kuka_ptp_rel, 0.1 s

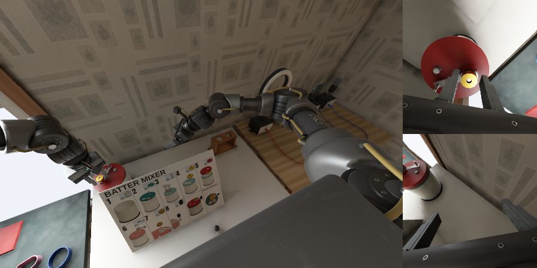R joints 74 38 -88 103 -37 -17 -93, 598 -88 223, 42 59 -69, 81 -58 0, 110. L joints 103 24 -134 96 -51 9 -173, 543 249 167, 0 0 -100, -46 89 0, 37. Torso joints 825. Base. Camera 122 -32 740, 62 -27 -74, -41 -91 0

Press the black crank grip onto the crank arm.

R: PTP_REL {A1 0.02, A2 -0.02, A3 0.00, A4 0.03, A5 -0.03, A6 -0.05, A7 0.04}
L: PTP_REL {A1 -0.65, A2 0.64, A3 1.47, A4 -0.08, A5 -1.32, A6 -0.50, A7 7.96}
L: GRIP(41.7)
